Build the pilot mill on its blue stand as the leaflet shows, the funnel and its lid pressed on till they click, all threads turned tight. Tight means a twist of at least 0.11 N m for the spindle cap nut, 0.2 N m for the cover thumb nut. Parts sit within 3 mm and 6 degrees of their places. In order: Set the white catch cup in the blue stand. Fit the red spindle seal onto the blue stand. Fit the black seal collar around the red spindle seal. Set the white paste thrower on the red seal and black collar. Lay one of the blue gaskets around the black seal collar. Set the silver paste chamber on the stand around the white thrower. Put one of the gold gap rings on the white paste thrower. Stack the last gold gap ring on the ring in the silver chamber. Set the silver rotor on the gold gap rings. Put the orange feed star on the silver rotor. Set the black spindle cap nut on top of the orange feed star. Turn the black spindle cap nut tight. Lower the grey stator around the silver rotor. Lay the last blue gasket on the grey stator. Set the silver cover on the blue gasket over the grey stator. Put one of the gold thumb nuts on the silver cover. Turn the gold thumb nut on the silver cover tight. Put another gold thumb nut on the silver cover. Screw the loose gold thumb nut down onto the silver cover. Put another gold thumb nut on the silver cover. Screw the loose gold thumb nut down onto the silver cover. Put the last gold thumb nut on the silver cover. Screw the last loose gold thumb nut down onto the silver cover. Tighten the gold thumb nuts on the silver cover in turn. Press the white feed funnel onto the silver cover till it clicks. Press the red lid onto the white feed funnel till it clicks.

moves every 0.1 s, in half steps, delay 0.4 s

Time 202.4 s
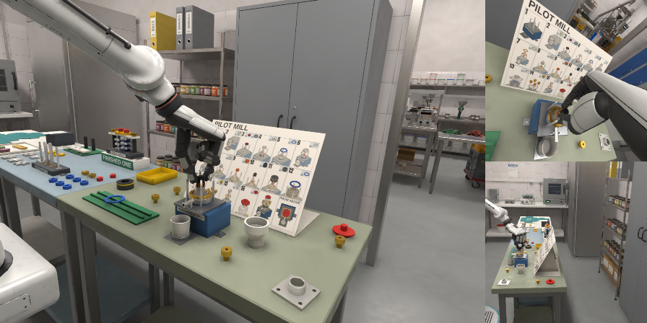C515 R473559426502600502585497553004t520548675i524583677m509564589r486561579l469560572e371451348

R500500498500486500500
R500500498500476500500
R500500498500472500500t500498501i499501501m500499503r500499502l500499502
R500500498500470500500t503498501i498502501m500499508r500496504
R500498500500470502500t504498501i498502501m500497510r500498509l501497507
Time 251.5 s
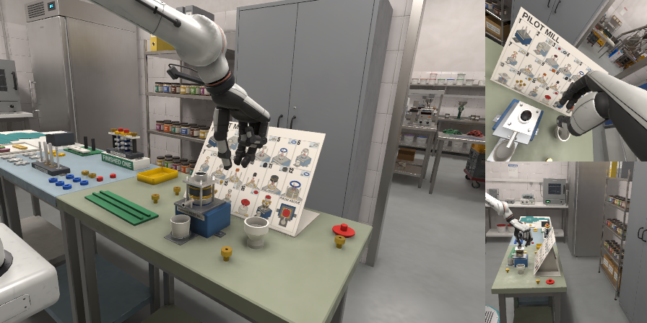C515 R498545420499600500568500574029t521542676i534592678m509592678r486558592l469556583e386452356

R602518478500520496500
R604522478500520496500
R600530477500522496500
R598538479500522496500
R590550481500520496500
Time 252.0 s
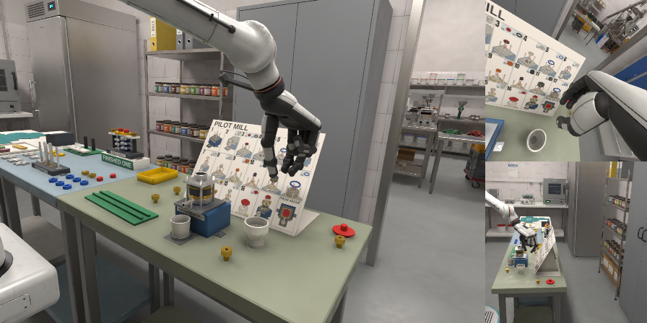C515 R528548414499600501581501559030t521541676i534592678m509592678r486557594l470555585e407456361

R580560483498520496500
R562570487498518496500
R542574491500514494500
R522562494500508494500
R508540498
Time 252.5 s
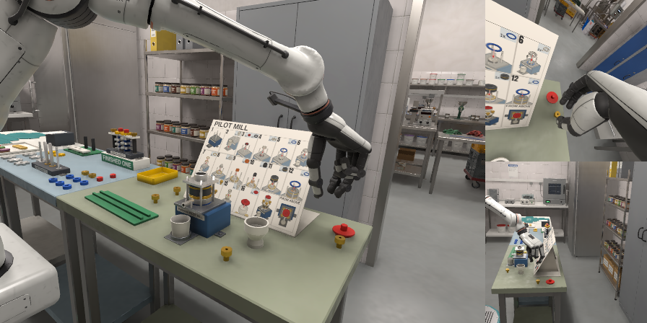C515 R555559408498600500591501542030t521541676i534592678m509592678r486557594l470555585e429468365

R500518502
hold
R496498500
R496498498500500500500
hold
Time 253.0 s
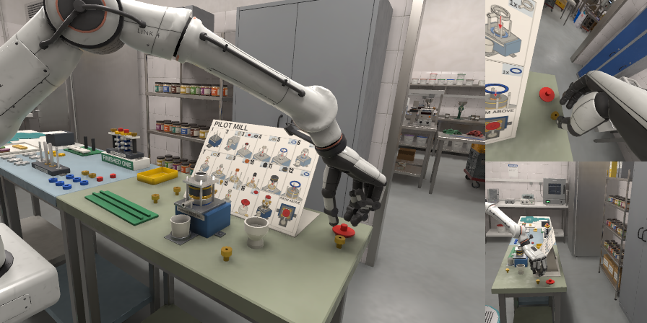C515 R564575406500600500594500534030t521541676i534592678m509593678r486557594l470555585e439477367

R498498500
hold
hold
hold
hold
hold
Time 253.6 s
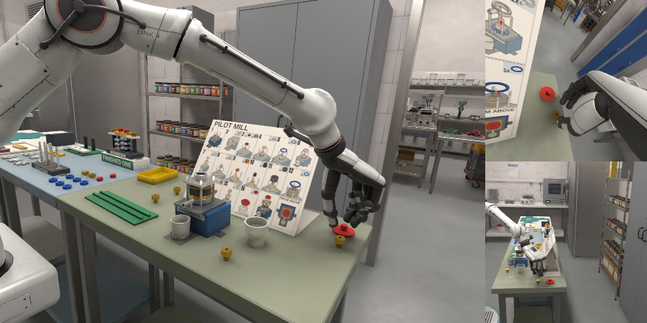C515 R564576406500600500594500534030t521541676i534592678m509593678r486557594l470555585e439477367

R496494500
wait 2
R496498498
hold
R496502498
R498516500
R498534500
R496544500
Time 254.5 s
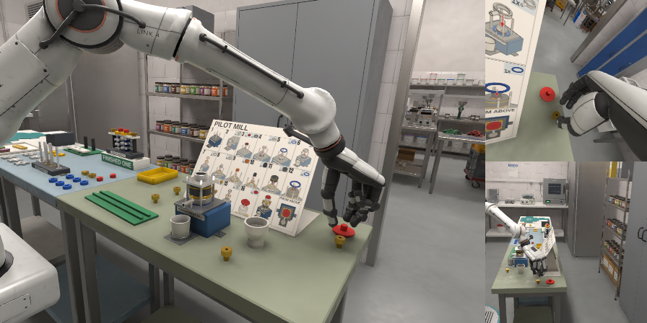C515 R563575406500600500594500534030t521541676i534592678m509592678r486557594l470555585e439477367

R496544498
R498534498
R498520498
R498506500
hold
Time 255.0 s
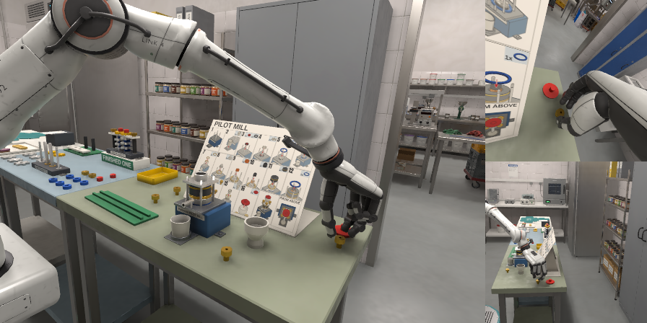C515 R563583406500600500594500534030t521541676i534592678m509592678r486557594l470555585e441479368

R496498500
Rt500503500i500496500m500496500
Rt500504500i500495500m500494500
Rt500504500i500495500m500494500
Rt500504500i500495500m500494500
Ri500495500m500494500
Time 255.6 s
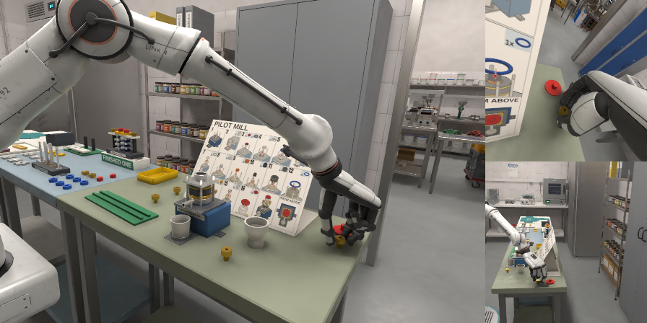C515 R563588406500600500594500534030t521541676i534592678m509592678r486557594l470555585e442481368

Rt500499500i500494500m500499499
Rt500503499i500499499m500498498
Rt501509498i499498499m500497498r500501497l500501498
Rt501511498m500496499r500500496l501500496
Rt501509498i499496499r500500496l501501496
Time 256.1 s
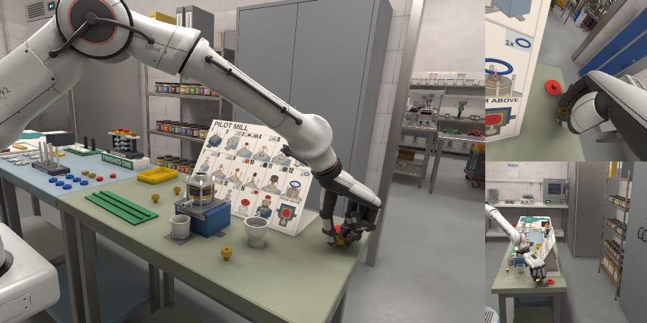C515 R563588406500600500594500534018t521545677i534584679m509584679r486557594l470555585e442481368

Ri499495498m500495498r500500496l501501496
Rr500500496l501501496
Rr500501496
Rr500501496l500501497
Rr500501496l500501497
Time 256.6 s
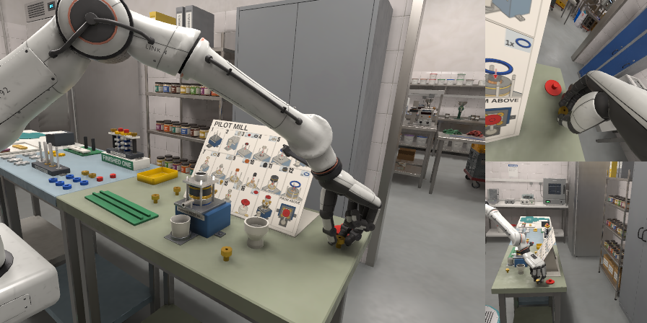C515 R563588406500600500594500534016t522547676i534585678m509584678r486557590l470556581e442481368

R498496500
R498486500m500496499r499501497l500501497
R496472500500496500500
R494454500500486498500t500509498r499502498l500501498
R488444500500476498500m500495498r500502498l500501499
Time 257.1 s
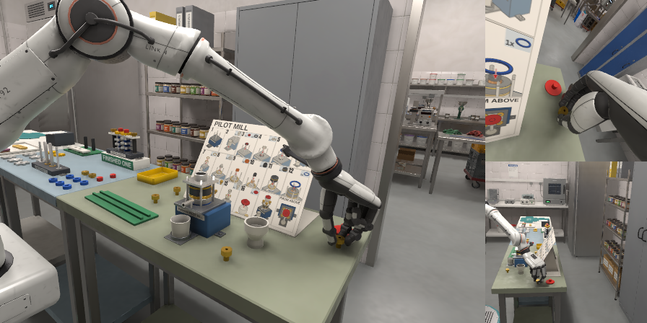C515 R563588406500600500594500534016t522546677i534584678m509584678r486558583l470558575e442481368

R480436502500468500500t500510497i499495499
R472434504500464502500t501511497m500494498r500502499
R464434505502464502500t501512496i499494498
R456438507502464500500
R450444507500462502500
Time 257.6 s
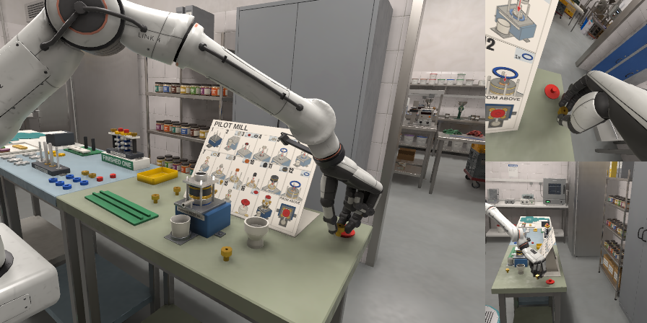C515 R562578407501600500589499546016t521546677i534584678m509584678r486560580l469559572e440478367

R444448509500462502500
R440454509502462502500
R436460509502464502500
R434462509500464504500
R434464511500462504500
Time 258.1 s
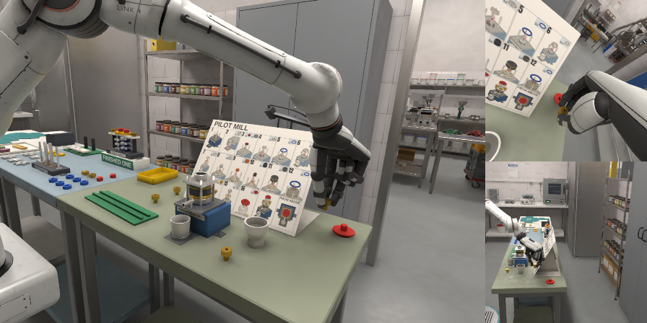C515 R551562409502600500568499574016t521547676i534584678m509584678r486561580l469560572e434472363

R432470511500462504500
R432472511500464504500
R430472513500464502500
R428476513500462502500
R428476511500462504500
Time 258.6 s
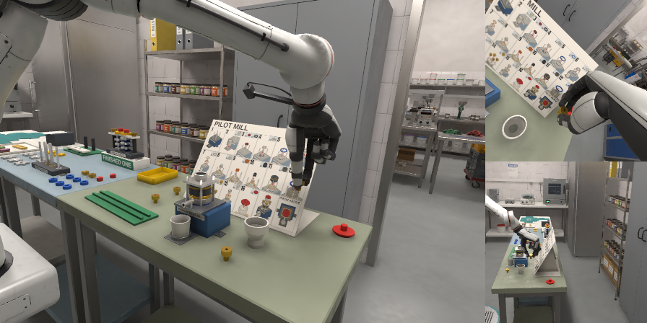C515 R534552412502600501538499593016t521547676i534584678m509584678r486561580l469560572e427466361

R428478511500462504500
R430482513500462504500
R428484513500462504500
R426486511498464504500
R426486513498464504500
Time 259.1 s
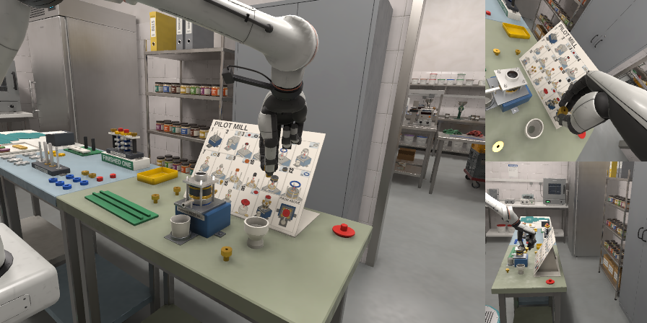C515 R516545415502600501504499600016t521547676i534584678m509584678r486561580l469560572e420462361

R428488513500462504500
R428490513500462504500
R426492513498462504500
R428496513498464504500m499493497
R428500513500464504500
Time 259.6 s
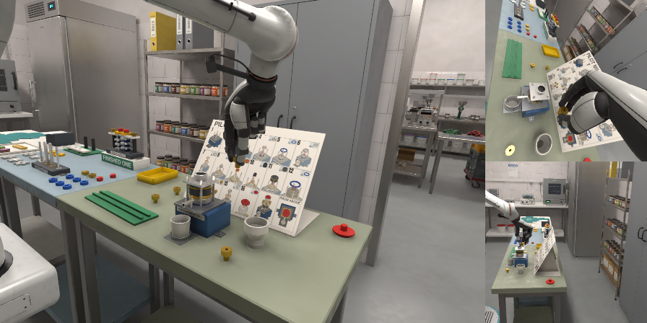C515 R496541419502600502469499595016t521547676i534584678m509584678r486561580l469560572e413459362

R426506511500464504500
R430512511498470504500
R440522511498478504500
R458528507
R476528502
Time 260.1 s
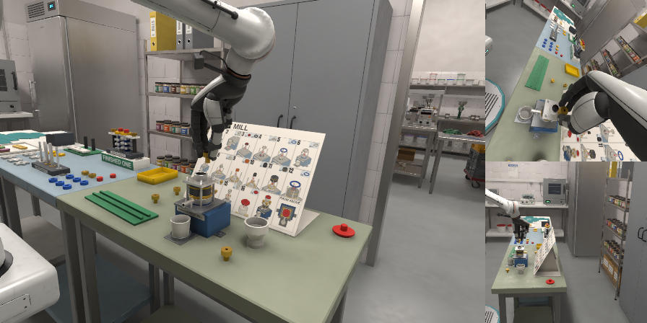C515 R477540422501600502438499578015t521547676i534584678m509584678r486561580l469560572e407457363

R488516500500500502500
R496504500
hold
hold
hold
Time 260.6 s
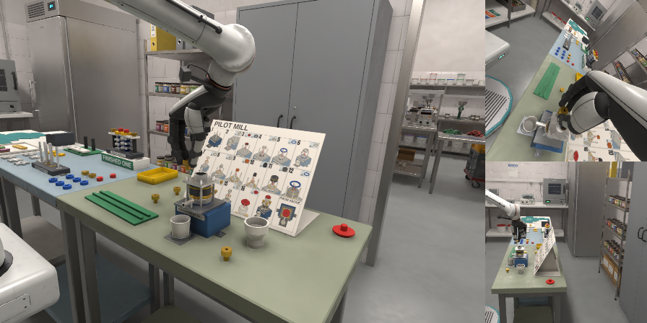C515 R465547424499600501428499570015t521547676i534584678m509584678r486561580l469560572e403455364

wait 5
R500500498
hold
hold
hold
R498504500
R500508500
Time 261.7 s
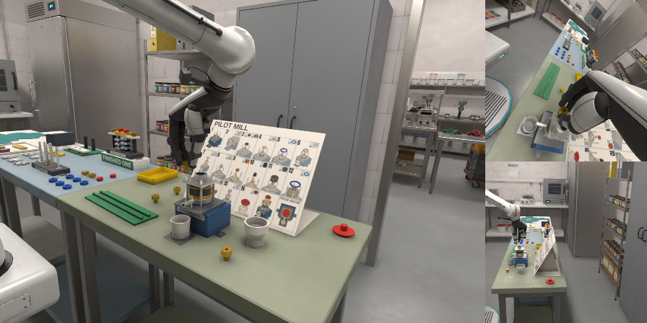C515 R465547424499600501428498570015t521547676i534584678m509584678r486561580l469560572e403455364

R500516498
R500520498
R498518498
R498512498
R498506500
hold
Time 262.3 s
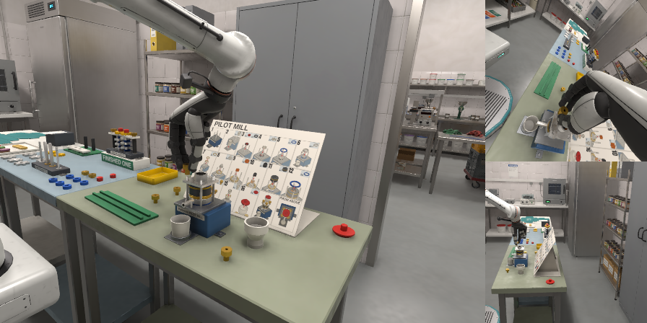C515 R465550424499600501428498570015t521547676i534584678m509584678r486561580l469560572e404456364

hold
R500500500500514498500
R500500498500530500500
R498500498500542500500
R498500498500550498500
R498500498502552498500
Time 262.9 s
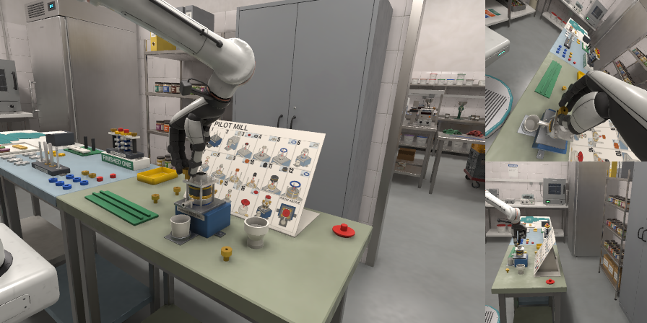C515 R465552424499600501428498570015t522547676i534584678m509583678r486561580l469560572e405456365

R498500500502552498500
R498500500500552498500
R498500500500552498500
R498500498502546498500
R498500498502534498500
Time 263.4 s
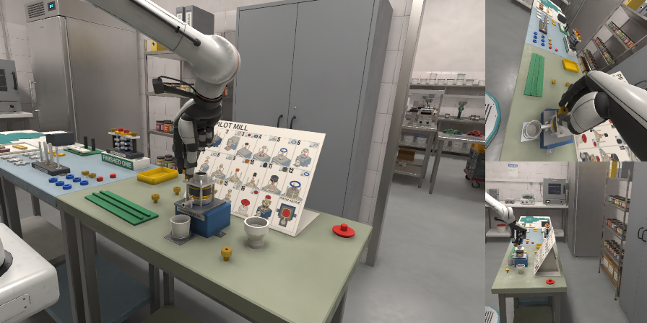C515 R465553424499600501461499592015t522547676i534584678m508583678r486561580l469560572e394453359

R500500500500518498500
R500500500500506498500
Rt502511498i499496499m500495498
Rt502512497m500494498
Rt501509498i500497499m500496498
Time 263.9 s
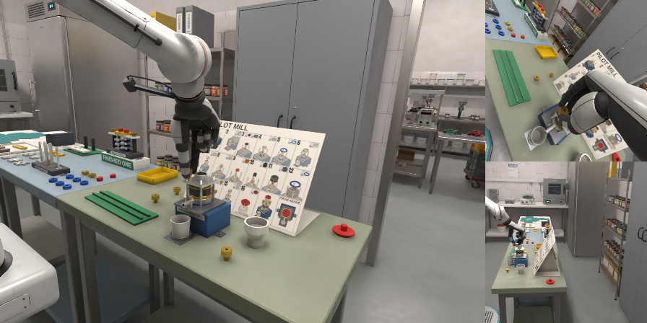C515 R465553424499600501504499600015t521546676i534584678m509583678r486561580l469560572e381451354

Rt500503499i500499499m500498499
Rt500499500i500501500m500501500
R500498500t500499500m500501500
Rt500498500i500502500m500502500
Rm500502500
hold
Ri500502500m500501500r500500501l500500501
Rt501498500i500504500m500505500r500500504l500500504
R500494498498500500500t501497500i500506500m500507500r500497508l501497507
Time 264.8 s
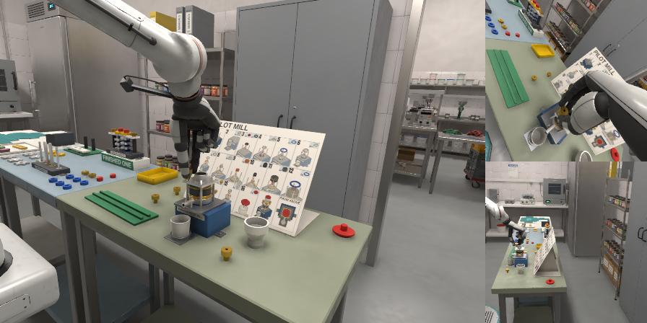C515 R465553424500600501507499600020t520544676i534586678m509586678r486561580l469560572e380451354

R498488498r500498505l502495506
R498490498r500497507l501498506
R500496500500502500500r500498506l501499505
R510506506l500501504
R514512512r500500503l501500502
R498510516
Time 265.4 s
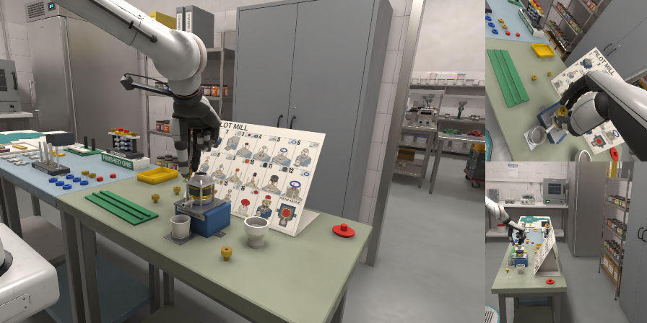C515 R465552424500600500507500600030t521541676i534592678m509593678r486559587l469556579e379451353

R480502520
R474498524t501502500
R478498526
R490498530t505511499
R499496536t503516498
